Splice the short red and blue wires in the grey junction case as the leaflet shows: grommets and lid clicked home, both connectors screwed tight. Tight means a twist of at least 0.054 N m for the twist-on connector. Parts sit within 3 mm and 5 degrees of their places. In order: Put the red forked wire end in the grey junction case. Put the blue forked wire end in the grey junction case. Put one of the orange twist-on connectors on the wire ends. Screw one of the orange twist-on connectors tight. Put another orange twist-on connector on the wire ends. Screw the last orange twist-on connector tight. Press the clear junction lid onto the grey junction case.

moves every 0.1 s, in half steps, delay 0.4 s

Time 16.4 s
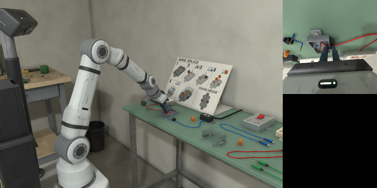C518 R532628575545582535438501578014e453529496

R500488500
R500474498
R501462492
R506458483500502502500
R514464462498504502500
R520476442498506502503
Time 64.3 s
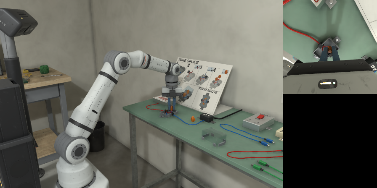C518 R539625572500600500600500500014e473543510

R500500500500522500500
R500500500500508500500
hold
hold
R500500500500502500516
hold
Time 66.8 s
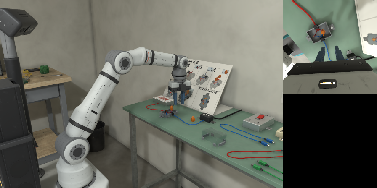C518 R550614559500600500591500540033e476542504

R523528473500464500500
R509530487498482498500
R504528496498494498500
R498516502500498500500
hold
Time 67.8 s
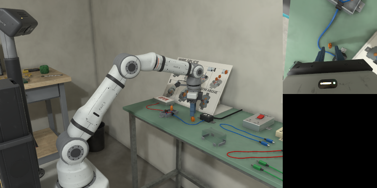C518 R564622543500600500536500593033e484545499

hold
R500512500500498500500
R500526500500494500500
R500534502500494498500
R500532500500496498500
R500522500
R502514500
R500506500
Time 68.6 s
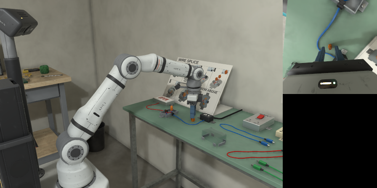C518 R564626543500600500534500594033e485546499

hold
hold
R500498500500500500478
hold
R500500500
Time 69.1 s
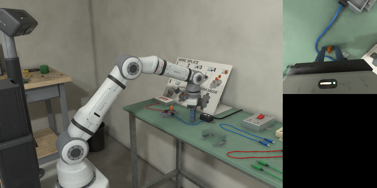C518 R564631543500600500533500594033e485547500

hold
hold
hold
hold
hold
R500486500
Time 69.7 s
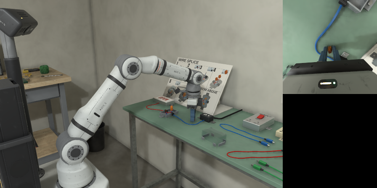C518 R564631543500600500533500594018e485547500

R500470500
R498452500
R496444500500496500500
R492448503500482500500
R485460510500466500500
R476476517500446500500
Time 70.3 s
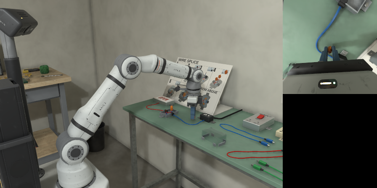C518 R564626543500600500533500594014e485546500

R466490522500430500500
R462498524500422502500
R462498524498418500500
R462500524500416500500
R461500526500416500500
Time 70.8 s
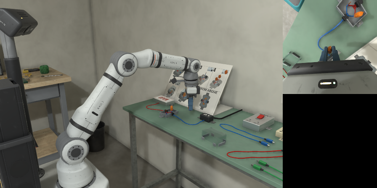C518 R561616546501600500508500600014e481543499

R462500524500416500500
R460498524500416500500
R460500524500416500500
R461500526500416500500
R462498524500416500500
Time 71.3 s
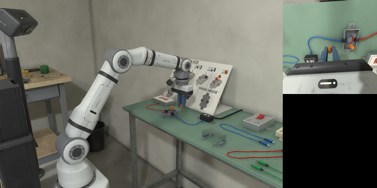C518 R550616553500600500430500571014e475540501

R462498524500416500500
R462500524500418500500
R464502524500424500500
R472510517500438500500
R479516512500456500500
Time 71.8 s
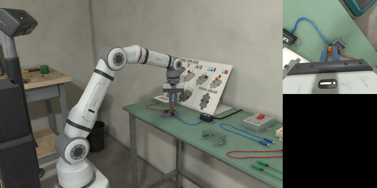C518 R539616560500600500400500499014e469537502

R491520507500476500500
R496518502500490500500
R498510500
R500502500
hold
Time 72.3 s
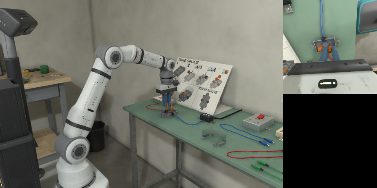C518 R531618565500600500417500444014e465536503

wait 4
R498502502
R498506502
R498510502
R500510500
R500512500
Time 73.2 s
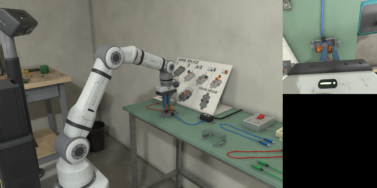C518 R531620565500600500418500443014e466536504

R500512500
R500510500
R500510500
R500500500
hold
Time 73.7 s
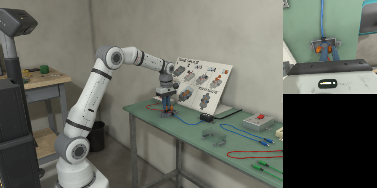C518 R531623565500600500418500443014e466537505

hold
hold
hold
hold
R500500500500544500500
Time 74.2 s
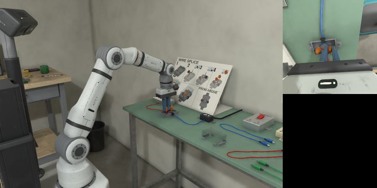C518 R531624565500600500418500443014e466537505

R500500502502588500500
R500500502502602500500
R500500502500604500500
R500500500500604500500
R500500500502604500500
R500500500502604502500
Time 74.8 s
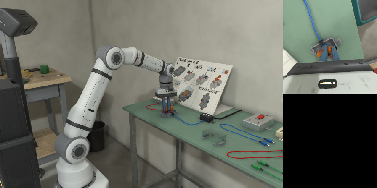C518 R531624565500600500402500481014e466537505

R500500500500604502500
R500500500500604502500
R502500500500604500500
R502500500500604500500
R502500500502604500500
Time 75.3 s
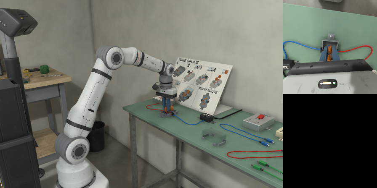C518 R531624565500600500430500572014e466537504

R502500500502604500500
R502500500500606500500
R500500500500606502500
R500500500502604500500
R500500500502604500500
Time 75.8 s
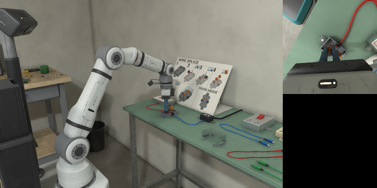C518 R531624565500600500512500599014e466537505

R500500500500604500500
R500500500500604500500
R500500500502604500500
R500500500502604500500
R500500500500598500514
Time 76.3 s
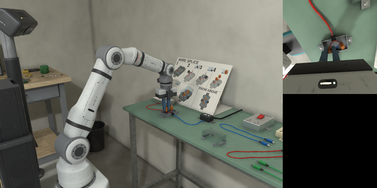C518 R531624565500600500594500535014e466537505

R500500500500560500500
R500498500500520500500
R500498498500504500500
R500500500500494500500
R500500500500456500500
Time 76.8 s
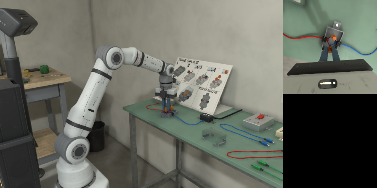C518 R531624565500600500584500446016e466537505

R500500500500416500500
R500500500500400500500
R500500500500398500500
R500500500500398498500
R500498500500398498500
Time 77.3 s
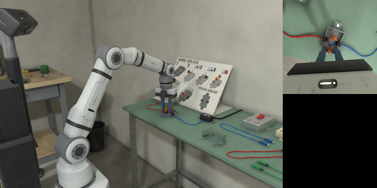C518 R531624565500600500593500463028e466537505

R500498500498396500500
R500500500498396500500
R500500500500398500500
R498498500500398500500
R500500500500398500500
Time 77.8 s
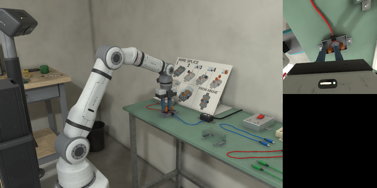C518 R531624565500600500583499555028e466537504

R500500500500398500500
R500500500500396498500
R500500500500396498500
R500500500500398500500
R500500500500398500500
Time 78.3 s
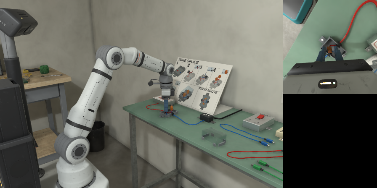C518 R531624565500600500501500600028e466537505

R500498498500398498500
R500498498498398498500
R500500500498396500500
R500500502500396500500
R500500500500398500500
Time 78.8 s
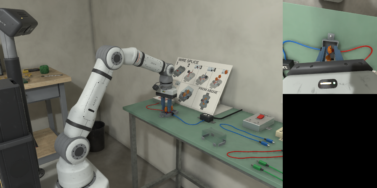C518 R531624565500600501417500556028e466537505

R500500498500398498500
R500500500500398498500
R498498500500398500500
R500498500500396500500
R500500500500396498500
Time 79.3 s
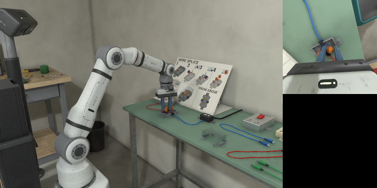C518 R531624565500600500407500463028e466537505

R500500500500398498500
R500500500500398500500
R500500500500398500500
R500500500500404498500
R500498500500440498500
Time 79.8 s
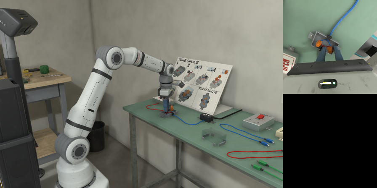C518 R531624565500600500479500402028e466537505

R500498500500480500500
hold
R500500498500500500483
hold
hold
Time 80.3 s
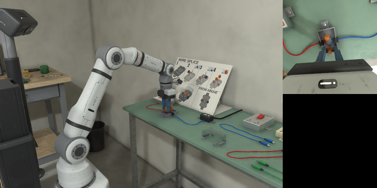C518 R531624565501600500551500414028e466537505

hold
R500500500
hold
hold
hold
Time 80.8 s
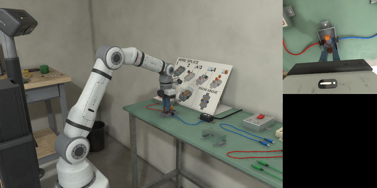C518 R531624565500600500552500415014e466537505

R500500500500544500500
R500500500500588502500
R500500500500602502500
R500500500500598500500
R500500500500574500500
R500500500500548500500
R500500500500536500500
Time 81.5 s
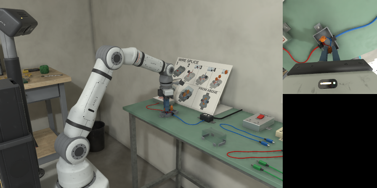C518 R531624565500600500512500401014e466537505

R500500500502534500500
R500500500502534500500
R500500500500538500500
R500500500500562500500
R500500500500588500500
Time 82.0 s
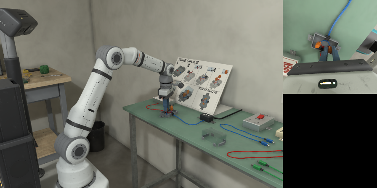C518 R531624565500600500457500410014e466537505

R500500500500600500500
R500500500502602502500
R500500500502602500500
R500500500500602500500
R500500500500602500500
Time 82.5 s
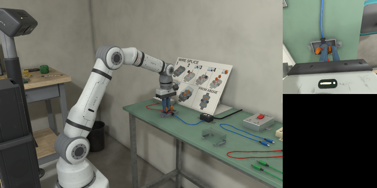C518 R531624565500600500418500442014e466537505

R500500500502604502500
R500500500502604500500
R500500500500602500500
R500500500500602502500
R502500500500602502500
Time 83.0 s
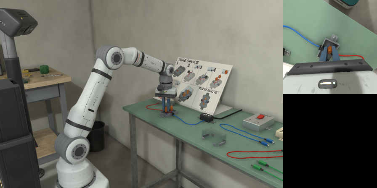C518 R531624565500600500410500544014e466537505

R502500500500602500500
R502500500500604500500
R502500500502604500500
R502500500502602500500
R502500500500602500500
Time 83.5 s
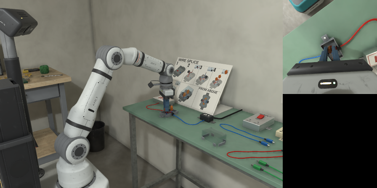C518 R531625565500600500486500599014e466537505

R502500500500604500500
R502500500500604500500
R500500500502602500500
R500500500502602500500
R500500500500602500500
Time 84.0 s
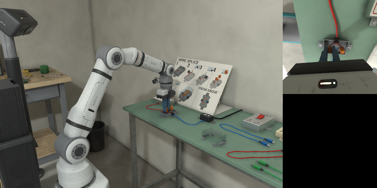C518 R531625565500600500574500567014e466537505

R500500500500602500500
R500500500500596500514
R500500500500560500500
R500498500500522500500
hold
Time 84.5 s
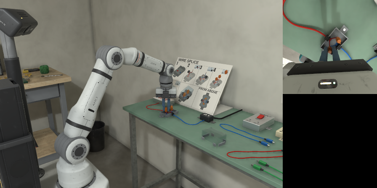C518 R531625565500600500597500476014e466537505

hold
hold
R500500500500492500500
R500500500500456500500
R500500500500416500500
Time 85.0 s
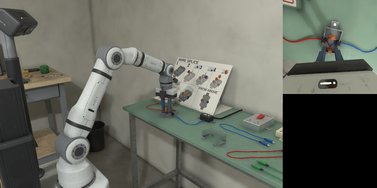C518 R531625565500600500582500442028e466537505

R500500498500398500500
R500500498500396498500
R500500500500396498500
R500498500500396500500
R500500500500396500500
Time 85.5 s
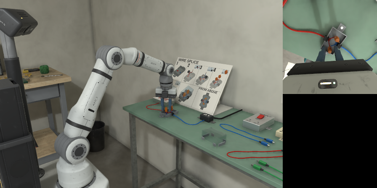C518 R531625565500600500596500472028e466537505

R500500500500396500500
R498500500498396498500
R500500500498396498500
R500498500500396500500
R500500500500396500500
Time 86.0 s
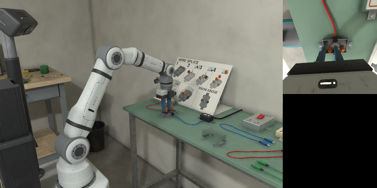C518 R531625565500600501569499572028e466537505

R500500500500396500500
R500500500500396500500
R500500500500396500500
R500498500500396498500
R500498500500396498500
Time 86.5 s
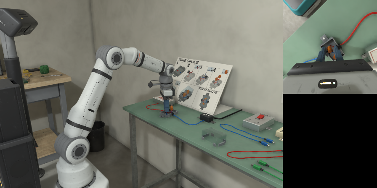C518 R531625565500600500488500599028e466537505

R500500498498404498500
R500500500498440500500
hold
R500500500500498500500
R500500498500500500483
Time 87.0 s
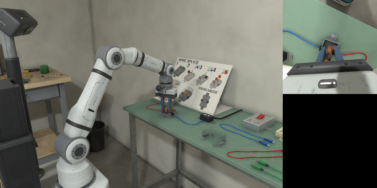C518 R531625565500600501407500536028e466537505

hold
hold
hold
hold
hold
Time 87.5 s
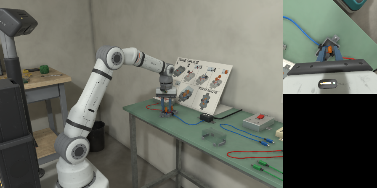C518 R531625565500600500402500519022e466537505

R500500500500544500500
R500500500502588500500
R500500500502604500500
R500500500500604500500
R500500500500604500500
R500500500500604500500
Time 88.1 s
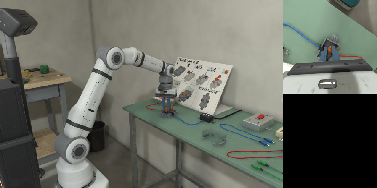C518 R531625565500600500405500532014e466537505

R500500500500604502500
R500500500502604502500
R500500500502604500500
R502500500500604500500
R502500500500604500500
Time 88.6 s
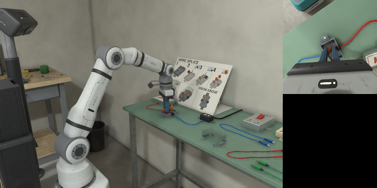C518 R531625565500600500484500599014e466537505

R500500500500604500500
R500500500502604500500
R500500500502604500500
R500500500500604500500
R500498500500604502500
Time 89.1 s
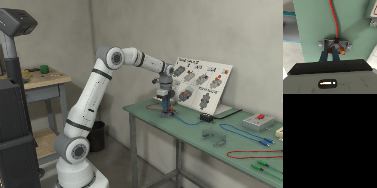C518 R531625565500600500573500568014e466537505

R500498500502604500500
R500500500500596500514
R500498500500560500500
R500498500500522500500
hold
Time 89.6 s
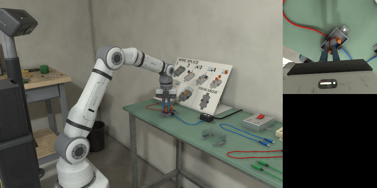C518 R531625565500600500597500476014e466537505

R500500500500492500500
R500500500500456500500
R500500500500418500500
R500500500500400500500
R500500500500396500500
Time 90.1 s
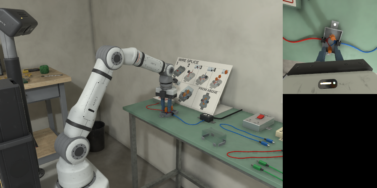C518 R531625565500600500582500443028e466537505

R500500500500398500500
R500500500500398498500
R500500498500396498500
R500498498500396500500
R500498500500398500500
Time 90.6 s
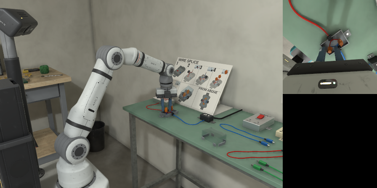C518 R531625565500600500598500520028e466537505

R500500500500398500500
R498500500500398500500
R500500500498398498500
R500500500498396498500
R500500500500396500500
